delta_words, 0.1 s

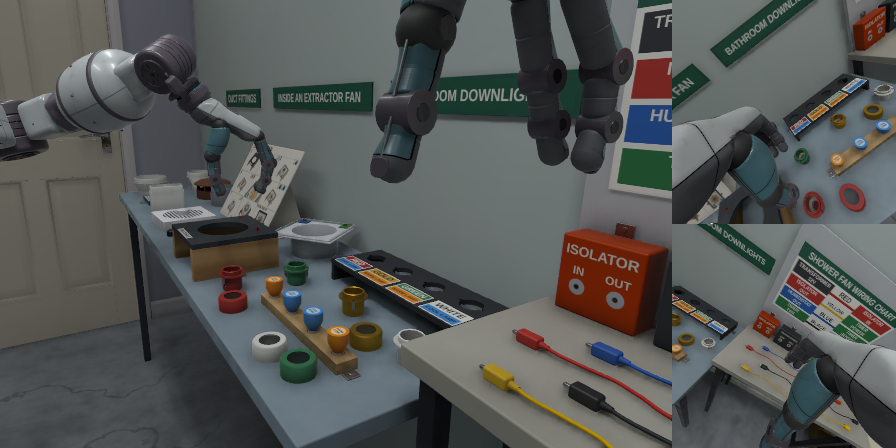R 93 23 276, 0 100 0, 86 0 50, 119, tips 21 -14 152, 30 130 154, 6 130 155. L -184 156 887, 1 100 0, -91 1 -41, 57, tips 21 -18 153, 30 -96 155, 6 -96 154. Base. Camera 379, 0 25 97, 100 -1 0

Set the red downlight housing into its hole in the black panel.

R right 0 tipaway 0t500500500 L left 12 down 52 away 5 cw 1 close 11t500494500i500505500m500505500 B500500500
